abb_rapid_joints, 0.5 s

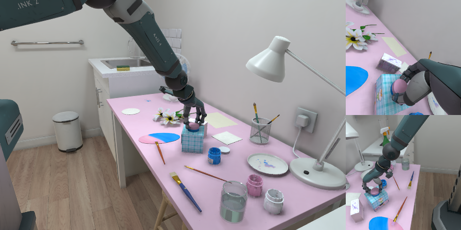R joints 67 62 78 2 6, 345 -629 108, 6 1 -100, 31 -95 1, 40, tips 15 18 124, 21 73 125, 3 74 126. Torso joints 695. Camera -411 -247 470, 87 -34 -36, -36 -93 1
MoveAbsJ [67.1,62.4,78.1,1.7,5.7], vmax, fine, tool0;
g_MoveTo 40.4;
Set_thumb [15.3,18.1,124.4];
Set_index [20.8,72.8,125.1];
Set_middle [3.4,74.2,125.6];
Set_torso [695.2];

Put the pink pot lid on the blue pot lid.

MoveAbsJ [67.2,61.6,78.4,2.1,5.7], vmax, fine, tool0;
g_MoveTo 51.7;
Set_thumb [15.1,10.8,124.4];
Set_index [20.9,80.9,125.1];
Set_middle [3.6,82.1,125.6];
